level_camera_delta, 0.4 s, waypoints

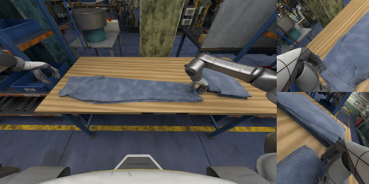R 411 507 455, -4 100 0, 100 4 1, 32, tips 14 24 134, 25 73 136, 6 71 136, -11 72 131. L -552 393 453, 0 100 0, -34 0 -94, 41, tips 14 -22 134, 25 -80 135, 7 -79 136, -11 -80 131. Base. Head 0 49. Camera 525, 0 75 66, 100 0 0

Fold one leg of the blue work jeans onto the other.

R495503500500500499484t501508501i500490500m500491500r500492500 L500500500500500500501t500500500i500500500m500500500r500500500 B500500500 E500500
